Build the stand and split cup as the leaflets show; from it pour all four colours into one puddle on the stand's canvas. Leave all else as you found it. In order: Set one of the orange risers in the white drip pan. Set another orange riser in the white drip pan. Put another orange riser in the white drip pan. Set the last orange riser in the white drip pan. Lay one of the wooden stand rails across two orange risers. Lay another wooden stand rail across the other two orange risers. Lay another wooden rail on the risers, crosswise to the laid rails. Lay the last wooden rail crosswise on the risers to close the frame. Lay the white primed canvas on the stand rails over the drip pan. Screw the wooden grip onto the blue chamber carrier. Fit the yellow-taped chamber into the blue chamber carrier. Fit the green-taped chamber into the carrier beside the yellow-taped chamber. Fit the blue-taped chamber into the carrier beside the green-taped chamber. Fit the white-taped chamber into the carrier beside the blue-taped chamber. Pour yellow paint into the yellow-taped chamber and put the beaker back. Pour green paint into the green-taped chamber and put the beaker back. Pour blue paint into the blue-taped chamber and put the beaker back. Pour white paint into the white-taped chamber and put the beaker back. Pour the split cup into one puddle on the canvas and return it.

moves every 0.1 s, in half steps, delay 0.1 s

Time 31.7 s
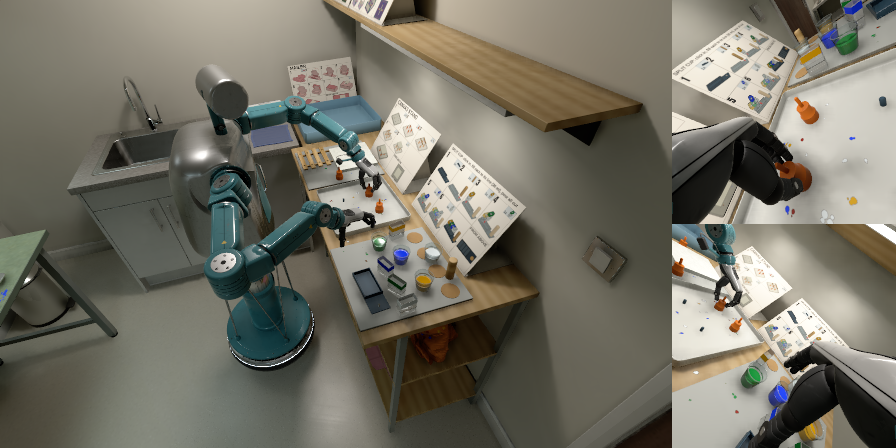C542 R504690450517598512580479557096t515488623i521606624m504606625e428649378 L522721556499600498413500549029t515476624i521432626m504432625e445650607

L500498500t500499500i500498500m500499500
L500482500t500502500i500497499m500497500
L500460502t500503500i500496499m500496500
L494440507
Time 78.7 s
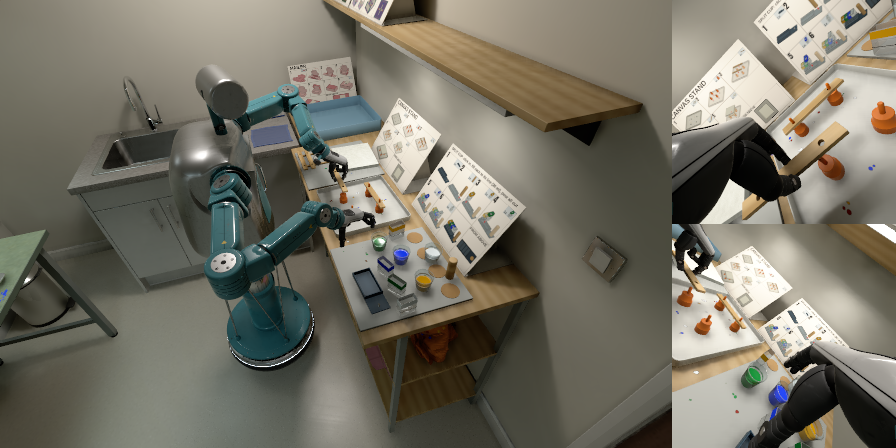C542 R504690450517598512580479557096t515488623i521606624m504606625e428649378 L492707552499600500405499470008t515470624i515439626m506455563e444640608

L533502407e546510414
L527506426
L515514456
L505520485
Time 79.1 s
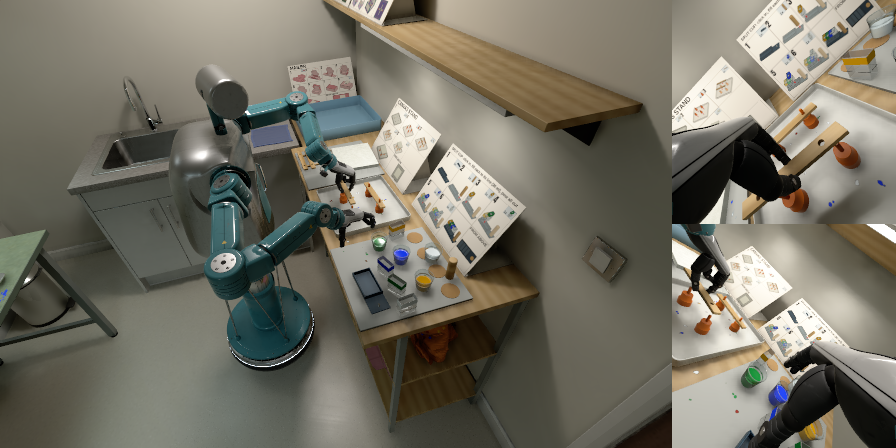C542 R504690450517598512580479557096t515488623i521606624m504606625e428650378 L498708534499600500404499470008t515470624i515439626m506455563e452642593

L500516500
hold
L500502500500498500500
hold
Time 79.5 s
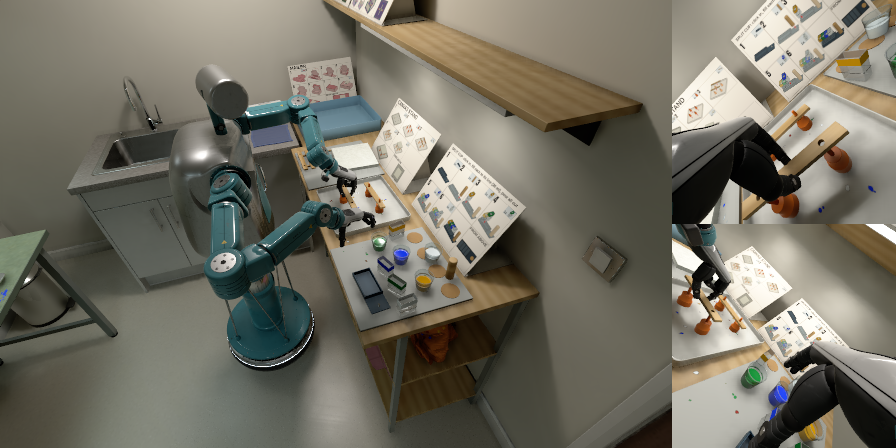C542 R504690450517598512580479557096t515488623i521606624m504606625e428650378 L498711533499600500404499470008t515470624i515439626m506455563e452644593

hold
Lm499503500
hold
hold
Lm500502501
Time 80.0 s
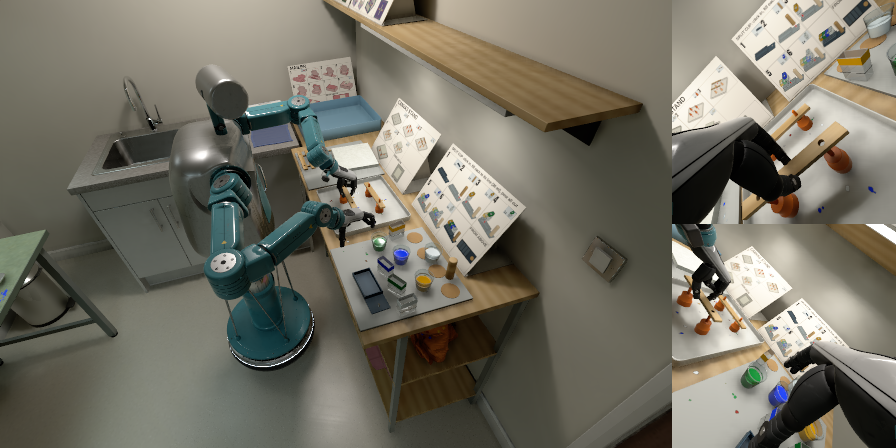C542 R504690450517598512580479557096t515488623i521606624m504606625e427650378 L498711533499600500405499470006t515470624i516439626m505459563e452644593

Lm500502501
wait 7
L500502500502500498500
L498506500502498498500
L498510500500498498500
L500510502500498498500
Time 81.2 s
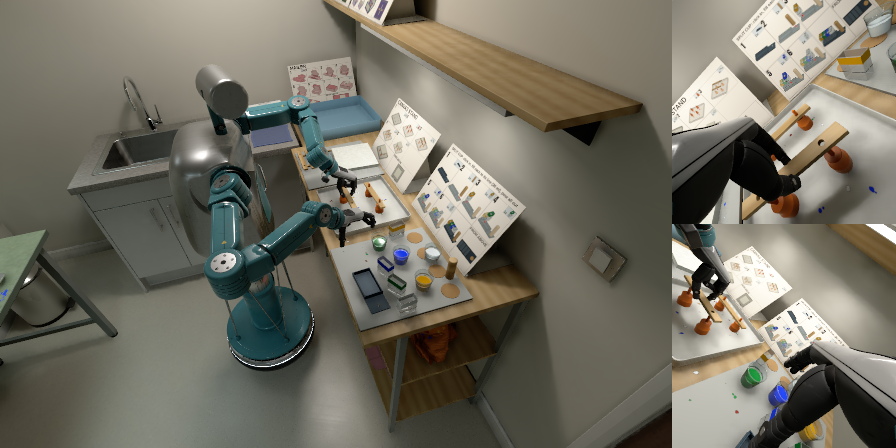C542 R504690450517598512580479557096t515488623i521606624m504606625e427650378 L498712533500600501405500469006t515470624i515439626m505460564e452645592

L500510502
L500510500
hold
L500502500
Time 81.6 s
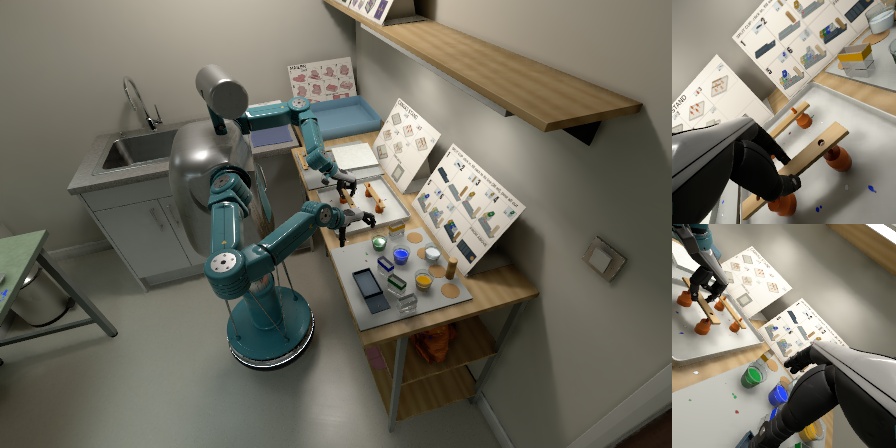C542 R504690450517598512580479557096t515488623i521606624m504606625e428650378 L498714533501600501405501468006t515470624i515439626m505460564e452646592

hold
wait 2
L500512500
L500522500
L500524500
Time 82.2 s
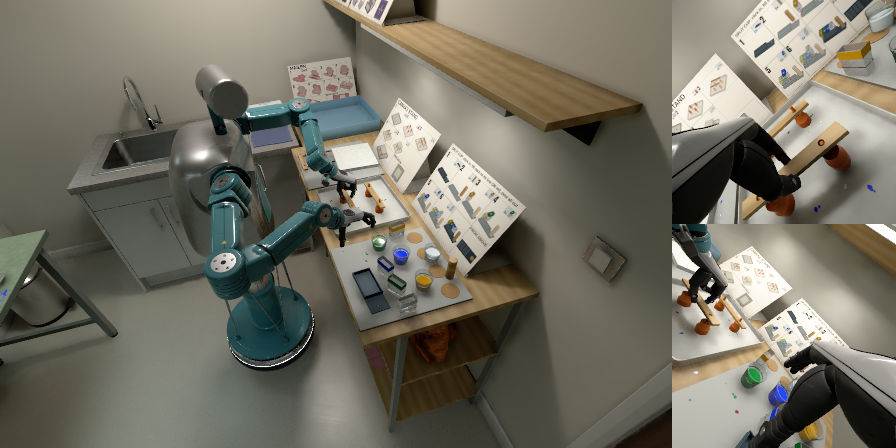C542 R504690450517598512580479557096t515488623i521606624m504606625e427650378 L498716533501600501405501468006t515470624i515439626m505460564e452647592

L500518500
L500510500
hold
hold
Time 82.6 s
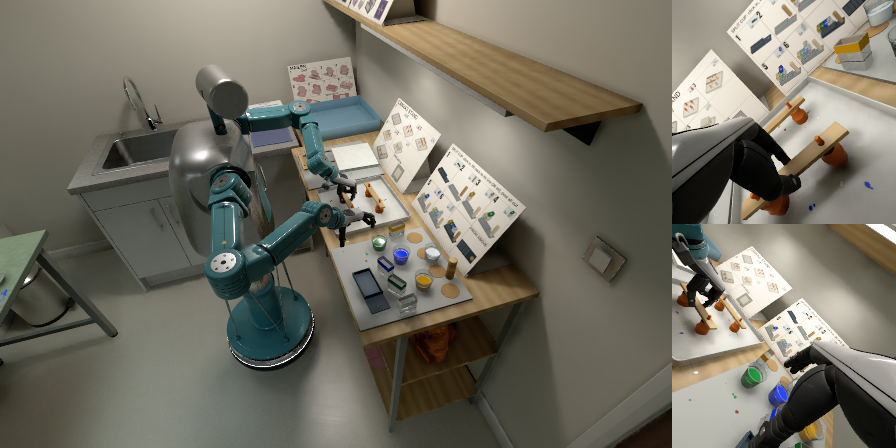C542 R504690450517598512580479557096t515488623i521606624m504606625e427650378 L498718533501600501405501468006t515470624i515439626m505460564e452649592

L500502500t501487496i502512496
L500504500t501496499i501504499
Lt500501500i500499500
Lt500501500i500499500
Lt500502500i500498500
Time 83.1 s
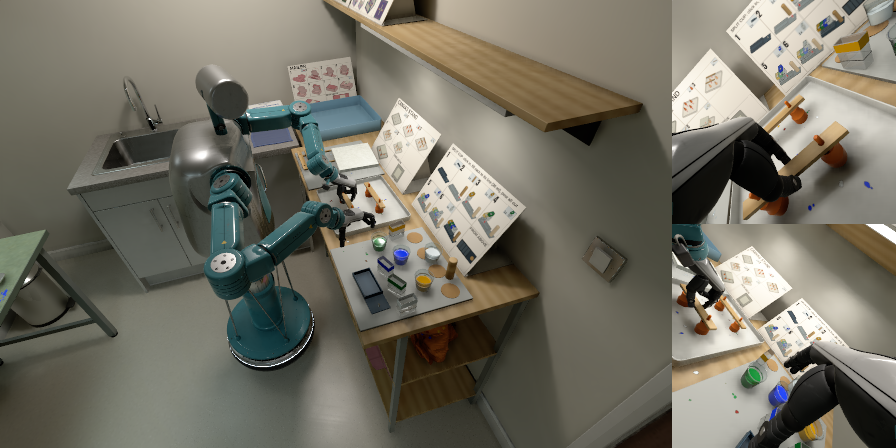C542 R504690450517598512580479557096t515488623i521606624m504606625e427650378 L498719533501600501405501468009t515472625i516436626m505460564e452649592

Lt500502500i500498500
Lt500506500i499493500m500500502
Lm501498505
Lt500503500m501499506
Lm501499505
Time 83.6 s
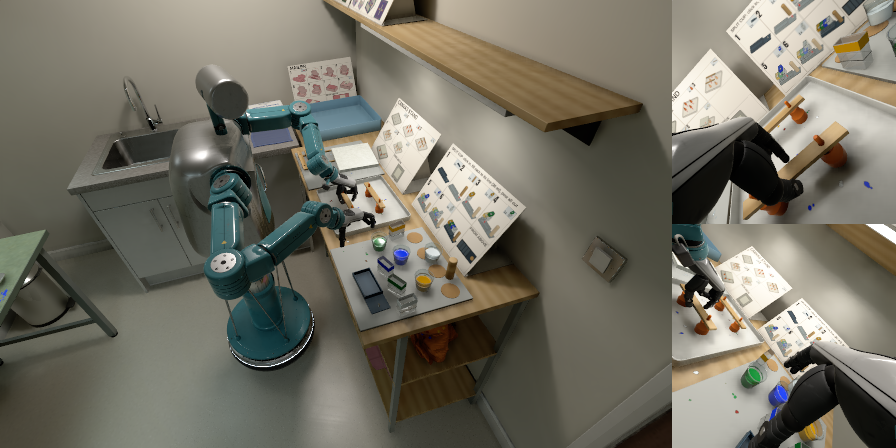C542 R504690450517598512580479557096t515488623i521606624m504606625e427650378 L498719533501600501405501468018t515477625i515430626m506459568e452649592

Li500500499
Lm500500502
Lm500499502
hold
Lt500498500m500498503
L500484500t501497500i501501500e500484500
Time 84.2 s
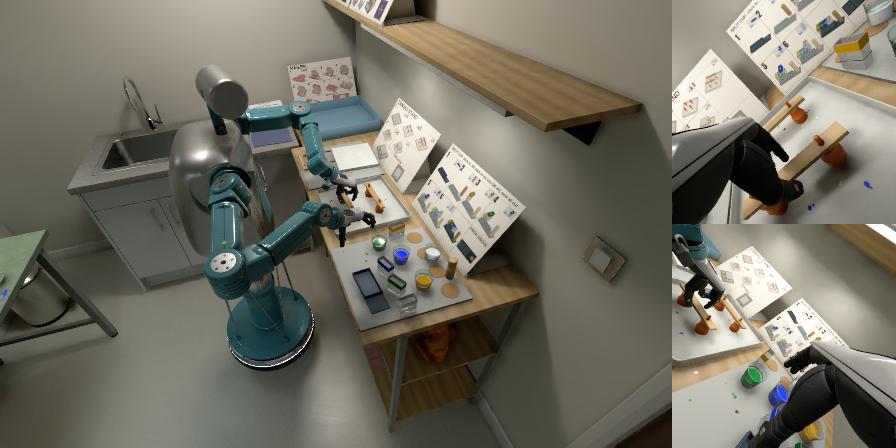C542 R504690450517598512580479557096t515488623i521606624m504606625e427650378 L498719533501600501405501468018t515477625i515430625m507458572e452649592

L500464500t501493499i501506499m500499500e499472504
L493452515t500499500i500503500m500499501e494468519
L484454536t500495499i500503500m499500500e486468540
L473470564t500502501i500498501m499500501
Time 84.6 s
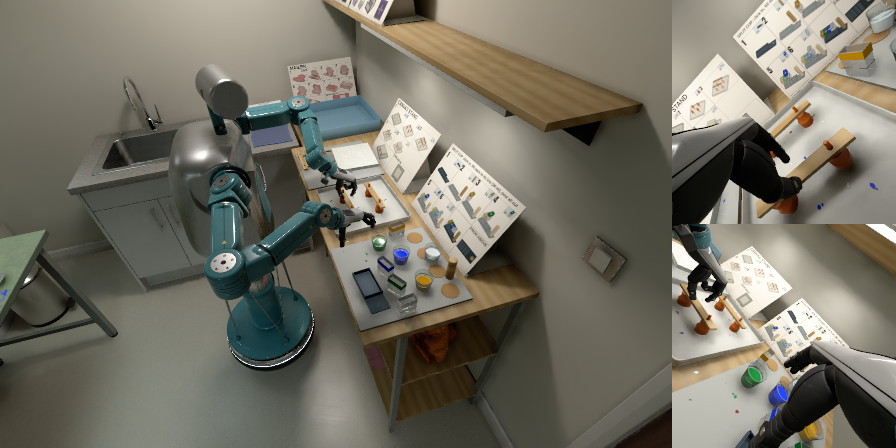C542 R504690450517598512580479557096t515488623i521606624m504606625e428650378 L497711536501600501405501468013t515473624i515433625m507457574e451643596

L459490588500502500500t500502500i500499500
L453502601
L452504604500502502500t500501500e434490593
L452504602e424490593
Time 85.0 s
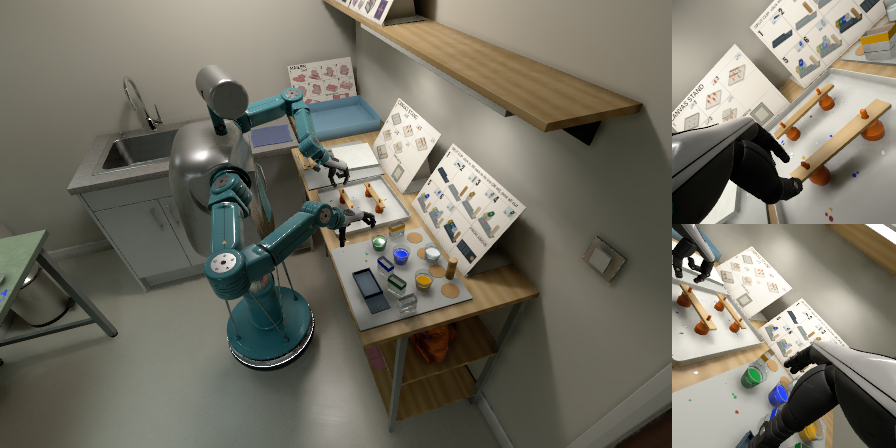C542 R504690450517598512580479557096t515488623i521606624m504606625e427650378 L488710556501600501405501470015t515474624i516432625m506457574e440641615

L452504602e414496589
L452506604e405500583
L452504604e397498575
L452504604500502500500e386500566
